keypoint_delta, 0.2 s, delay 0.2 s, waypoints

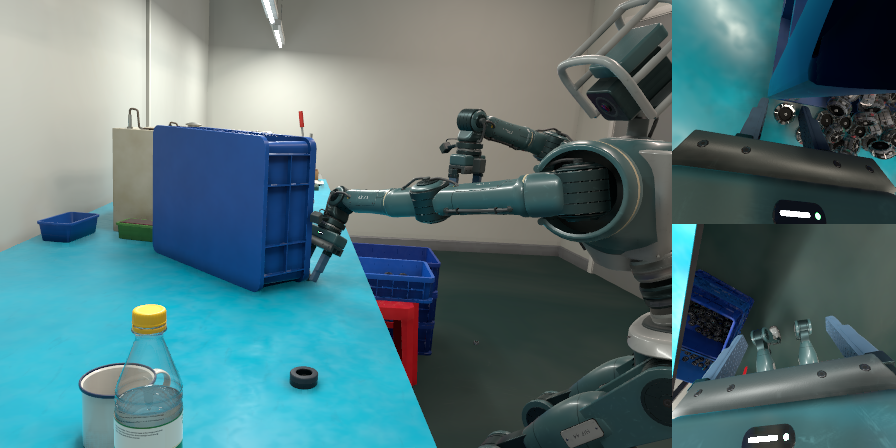R 352 188 1474, 0 100 0, 66 0 75, 110. L -48 387 1372, -39 89 -25, -69 -10 71, 43. Camera 405, 1 18 98, 100 -6 0

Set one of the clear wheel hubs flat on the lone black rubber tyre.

R500500499 L498501498512502488489498513
